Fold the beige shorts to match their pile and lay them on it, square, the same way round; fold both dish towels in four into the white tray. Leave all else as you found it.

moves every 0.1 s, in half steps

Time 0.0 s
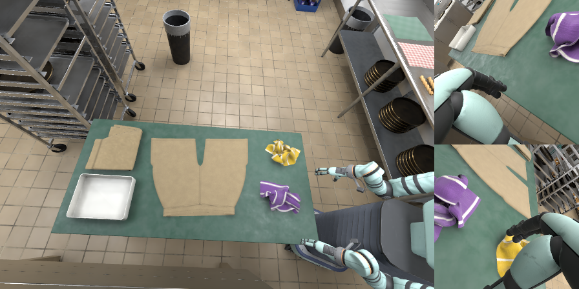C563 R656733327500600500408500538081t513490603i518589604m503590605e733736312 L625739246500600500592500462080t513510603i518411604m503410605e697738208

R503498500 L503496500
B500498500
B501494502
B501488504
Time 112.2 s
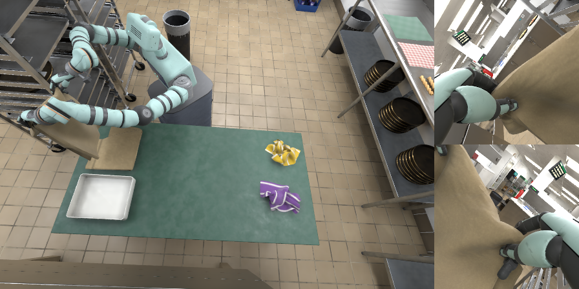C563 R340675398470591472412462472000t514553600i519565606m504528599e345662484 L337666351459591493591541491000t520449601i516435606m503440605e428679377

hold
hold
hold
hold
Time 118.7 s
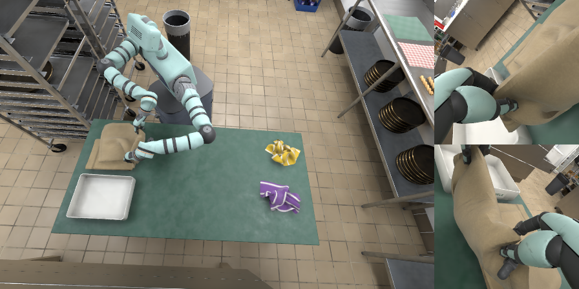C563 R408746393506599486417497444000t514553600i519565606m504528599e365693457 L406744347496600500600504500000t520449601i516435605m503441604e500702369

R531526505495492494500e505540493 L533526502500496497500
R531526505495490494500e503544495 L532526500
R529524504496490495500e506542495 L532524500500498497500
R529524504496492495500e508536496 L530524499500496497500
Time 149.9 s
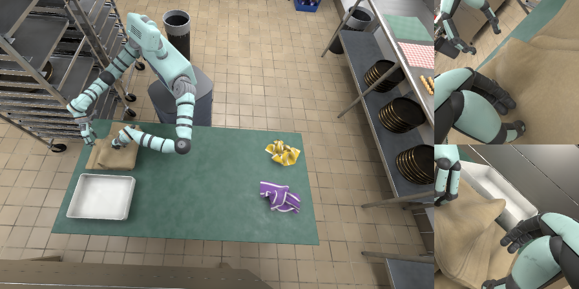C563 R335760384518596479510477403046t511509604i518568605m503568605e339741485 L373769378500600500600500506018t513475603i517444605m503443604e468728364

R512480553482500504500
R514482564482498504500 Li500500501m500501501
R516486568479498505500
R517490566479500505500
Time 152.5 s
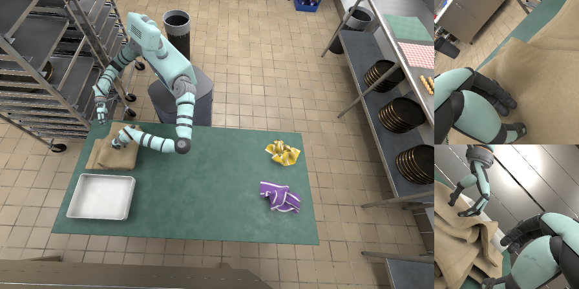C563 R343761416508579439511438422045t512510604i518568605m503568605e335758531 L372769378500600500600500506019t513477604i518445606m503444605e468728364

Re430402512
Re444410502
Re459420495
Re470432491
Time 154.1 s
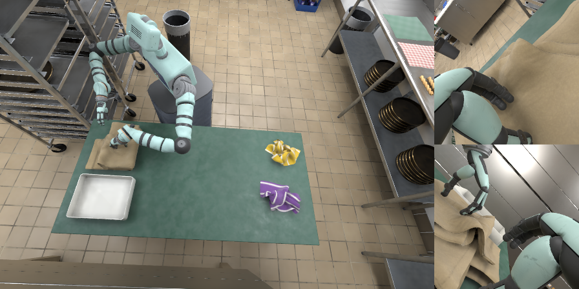C563 R344759415503583444501444417064t512501604i518578605m503578605e318726529 L372765377500600500600500505048t513491605i518430606m503430606e468726363

R509480494513518499500e495474472 L498478496t500509499
R509480491513518499500 L497476493
R511480491514520498500 L496476492
R513480489514522498500 L496478492500502500500t500501500
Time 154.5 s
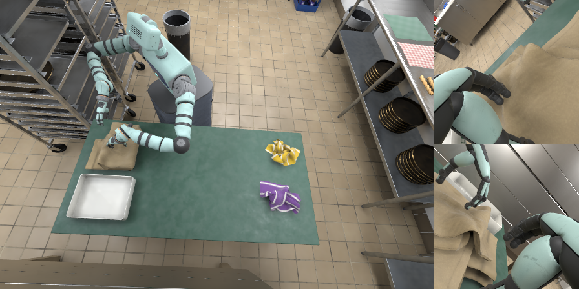C563 R346755413496588453488453413065t512500604i518578605m503578605e317721522 L371761375500600500600500505060t513497604i518424605m503424605e467723363

R513480489516522499500 L495478489
R513484489516524499500 L494478488
R512486487517524497500 L492480487
R513490485517526497500 L492484487
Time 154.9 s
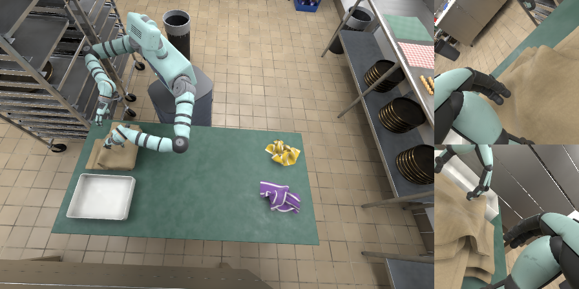C563 R348752410491594466471465411065t512500604i518578605m503578605e318718511 L370757372500600500600500504060t512497604i518424605m503424605e466721363

R515492486517526497500 L492486484500502500500
R514494483513528495500 L487488481
R515496479512530494500 L483490476499502502500
R516496474510530493500e524486436 L479490470499504502500
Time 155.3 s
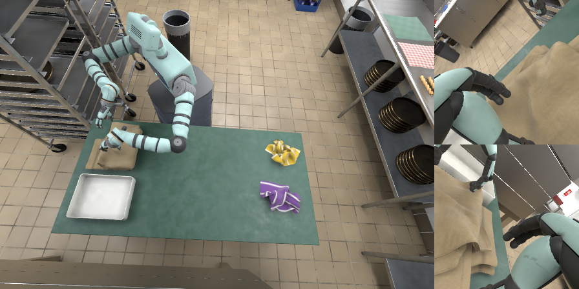C563 R351752406489597478450476417065t512500604i518578605m503578605e322716498 L366755367500600500600500502060t512497604i518424605m503424605e463721363

R517496473510528493500 L477490467
R515496472510528493500 L476492465498502499500
R515496472510528493500 L476492465498502499500
R516498474507528493500 L476492468499502502500
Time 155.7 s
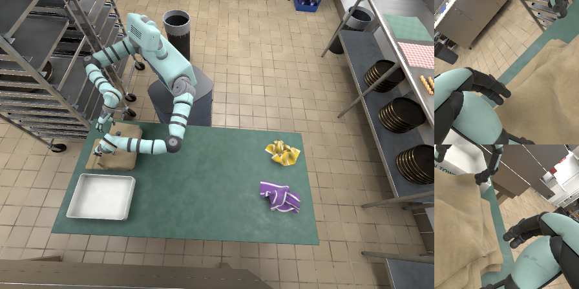C563 R354752400491599487434485426065t512500604i518578605m503578605e329712484 L361754360501600500600499500060t512497604i518424605m503424605e457721363

R513496478507528493500 L478492469499502502500
R510498483509526494500 L483494476
R508498486509524494500 L486496482500502500500
R507502490506520495500 L489502487
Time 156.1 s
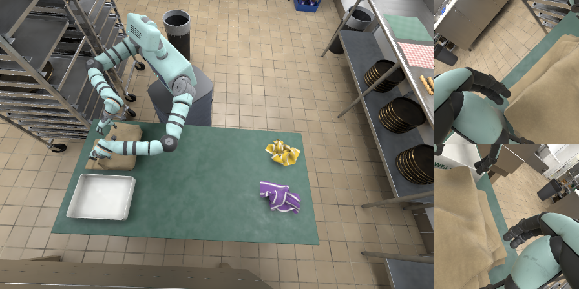C563 R357753395495600496419494442065t512500604i518578605m503578605e337710475 L357754353500600501600500498060t512497604i518424605m503424605e451721364

R505510493503516495500 L493506490497502500500
R502522497502512494500 L493516495
R501532498501508496500 L495528497
R503540500501506498500 L497536498500502500500
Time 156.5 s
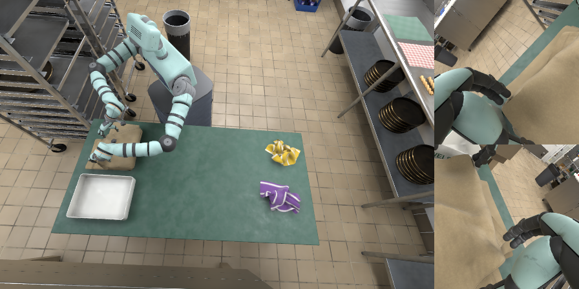C563 R357759394498600499414498449065t512500604i518578605m503578605e340712472 L356759351500600500600500498060t512497604i518424605m503424605e450723365

R503542500501506498500 L500538497
R500538500501506498500 L500534500
R502532501502506497500 L502528501
R502518504 L500514503
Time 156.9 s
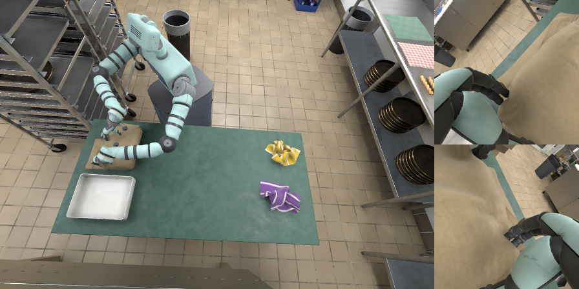C563 R357768393500600501412500453065t512500604i518578605m503578605e342717470 L355767350500600500600500497060t512497604i518424605m503424605e449727366

L500502503
Li499501500
hold
Ri499500500
Li500501500m501501501
hold
Rt500507500i500494500m500495500 Lt500495500i500505500m500505500
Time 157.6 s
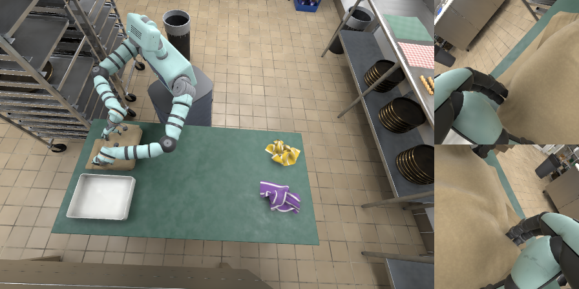C563 R357768394500600501412500453065t512500604i517578605m503578605e342717471 L355767350500600500600500497060t512497604i517424605m504424606e449728366

hold
Rt500507500i500494500m500495500 Lt500495500i500505500m500505499
Rt500506500i500494500m500495500 Lt500495500i500505500m500505500
Rt500506500i500494500m500495500 Lt500495500i500505500m500505500
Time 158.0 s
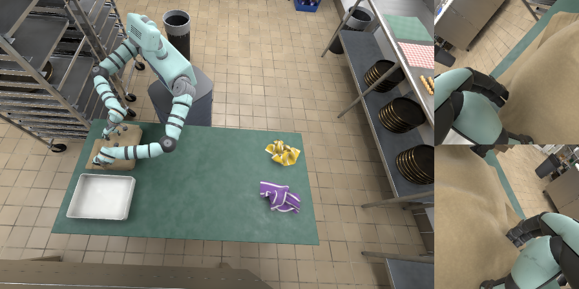C563 R357768394500600501412500453050t512508604i517571605m503571605e342717471 L355767350500600500600500497049t513491604i517430605m504430605e449728366

Ri500495500m500495500 Li500505500m500505500
Rt500505500i500495500m500495500 Lt500496500i500505500m500505500
Rt500504500i500495500m500495500 Lt500496500i500505500m500505500
Rt500504500i500495500m500495500 Lt500496500i500505500m500505500
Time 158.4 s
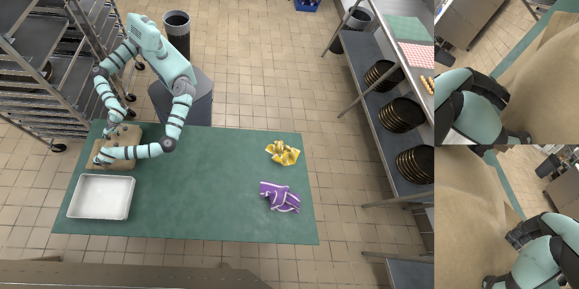C563 R357768394500600501412500453039t512514604i517566605m503566605e342717471 L355767350500600500600500497039t513487604i517434605m504436605e449728366

Rt500504500i500495500m500495500 Lt500496500i500505500m500505500
Rt500504500i500495500m500495500 Lt500496500i500505500m500505500
Ri500495500m500495500 Lt500496500i500505500m500505500
Rt500503500i500495500m500495500 Lt500496500i500505500m500505500
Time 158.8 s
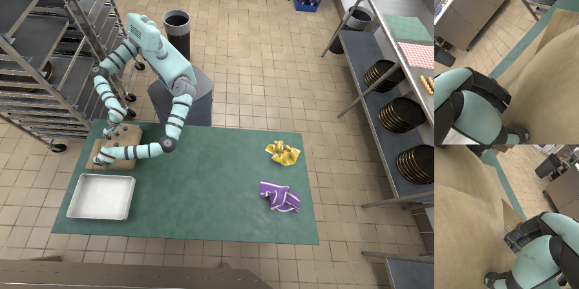C563 R357768394500600501412500453030t512517604i517561605m503560605e342717471 L355767350500600500600500497029t513482605i517439605m504441605e449728366

Rt500503500i500495500m500495500 Lt500496500i500505500m500505500
Rt500503500i500495500m500495500 Lt500496500i500505500m500505500
Rt500504500i500495500m500494500 Lt500496500i500505500m500505500
Ri500495500m500494500 Lt500495500i500506500m500505500
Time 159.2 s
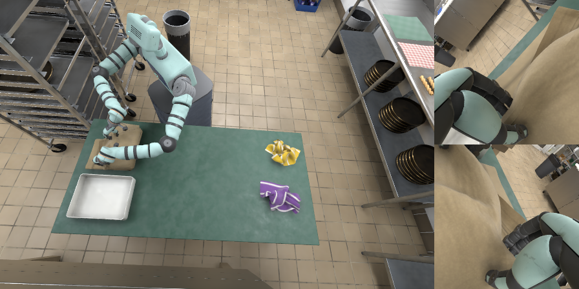C563 R357768394500600501412500453023t512520604i517556606m503555606e342717471 L355767350500600500600500497021t513479605i517444606m504447605e449728366

Rt500504501i500494500m500494500 Lt500495500i500506500m500505500
Rt500504500i500494499m500494499 Lt500495500i500507500m500506500
Rt500505500i500493499m500493499 Lt500494500i500507500m500506500
Rt500507499i500494499m500493499 Lt500494500i500508500m500506500
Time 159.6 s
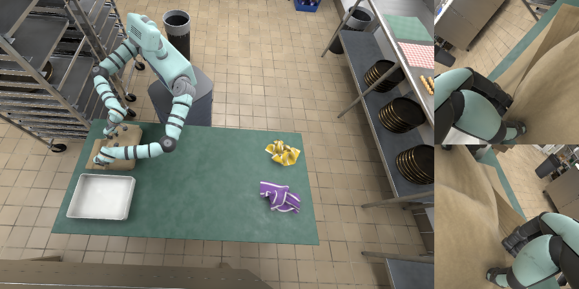C563 R357768394500600501412500453014t512523605i518551605m503549606e342717471 L355767350500600500600500497011t513475605i518450606m504453606e449728366

Ri500495500 Lt500493499i500509499m500506499
Rt500507500i500495500m500494500 Lt500492499i500510498m500506499
Ri500494500m500493500 Lt500496499i500510497m500506499
Rt500502499i500492499m500493499 Li500505498m500506499
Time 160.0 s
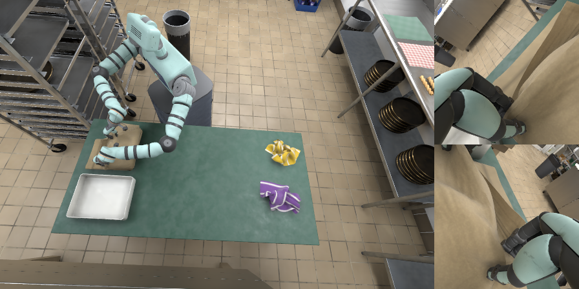C563 R357768394500600500412500453011t512524606i518549606m503546607e342717471 L355767350500600500600500497006t513474606i518454607m503457606e449728366

R500498503i500491498m500495498 Lt500492498i499506498m500502499
Ri500491498m500497498 Lt501486496i499508497m500503498
Rt501508499i500496499m500495498 Lt501481494i498512496m500504497
Rt501514497i499494497m501494497 Lt501480494i498513495
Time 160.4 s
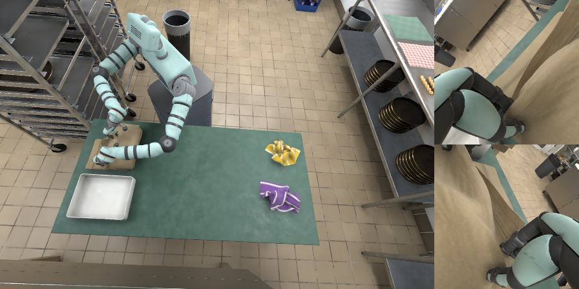C563 R357768393500600500412500453009t512523605i518545606m503543607e342717471 L355767350500600500600500497004t512473605i518456606m503457606e449728366

Rt502518495i498490496m501493496 Lm501505497
Rt502519494i498489495m501492496
hold
hold
Lm500506497
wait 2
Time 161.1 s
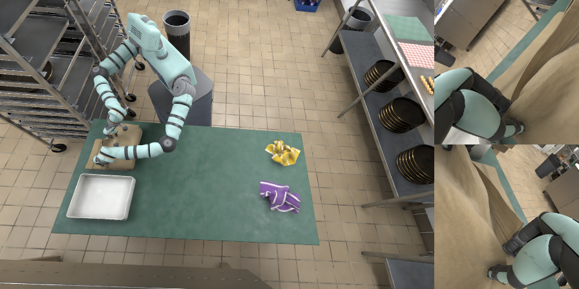C563 R357768393500600500412500453005t512525605i516544605m503542606e342717471 L355767350500600500600500497004t512473605i516456606m503457606e449728366

hold
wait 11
R506490502 L506490502
R513482502 L512482501
R518476503497500500500 L517478500
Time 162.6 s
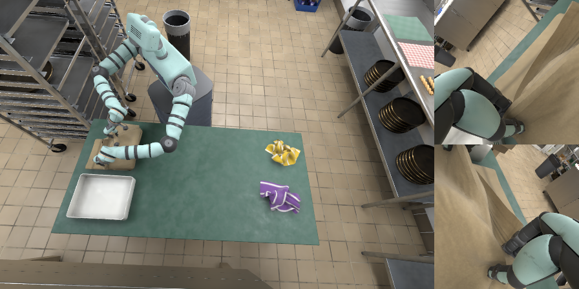C563 R359766393500600500412500453005t512526605i516544605m503542606e343716470 L357765350500600500600500497004t512473605i516456606m503457606e450727366

R519474501i501490496 L520474500
R522472501 L522470501
R525470503498498499500 L524470500
R528468503 L527470500
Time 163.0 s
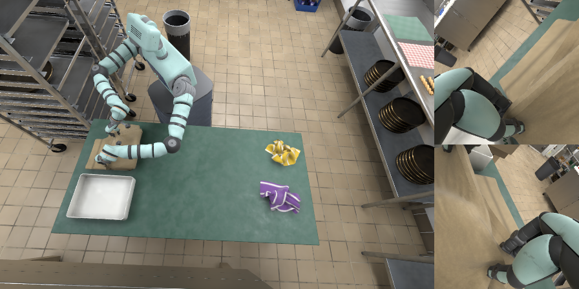C563 R363761393500600499412499452005t513526605i518544606m503542606e344713469 L361760349500600500600500497004t512473605i516456606m503457606e455724364

R528466503498498499500 L527468500
R530464502497498498500 L530466499500502500500
R533466502497496498500 L532464500
R535466503497496498500 L533464502500500500500
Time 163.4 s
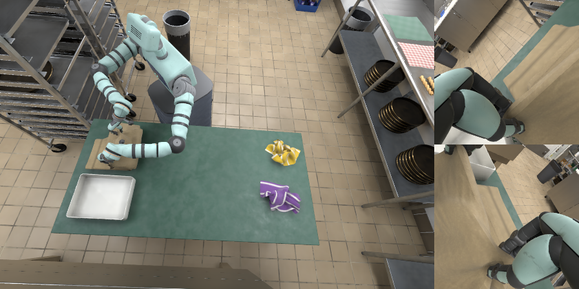C563 R371753393501600497413500450005t513526605i518543606m503542606e346709467 L369753349500600500600500496003t512473605i516456606m503457606e461721363

R535464503 L534464500
R536464501498498499500 L534464500
R536466501497496498500 L534466500
R533468502497496498500 L534468500
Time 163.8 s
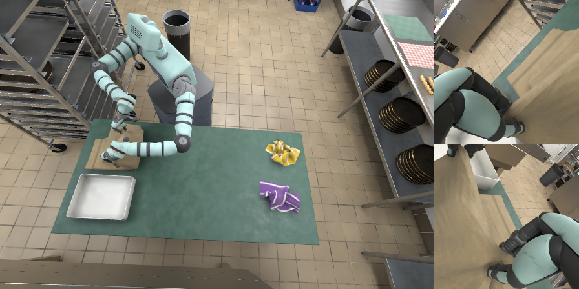C563 R379746392503600495414500448005t513526605i518543606m503542606e349704464 L376746348500600500600500496003t512473605i516456606m503457606e468716362

R532472503497496498500 L533470502
R533472502 L532470500
R530474502498498499500 L532472500
R528476503498498499500 L529476501
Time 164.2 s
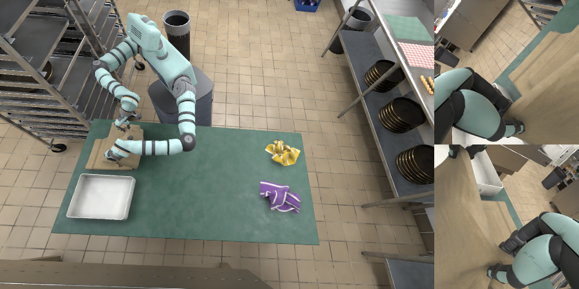C563 R386741392504600494416500447005t513526605i518544606m503542606e352700462 L383740348500600500600500497003t512473605i516456606m503457606e475712362

R528480503497498498500 L526478501
R523482502 L523480502
R519484504498498499500 L519484504
L510490503
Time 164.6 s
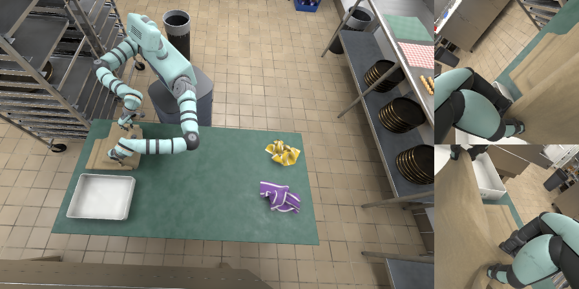C563 R391738392505600492416500445005t513526605i518544606m503541606e355697461 L388737348500600500600500496003t512473605i516456606m503457606e480709362

R504494505 L503494502
hold
hold
R500496503
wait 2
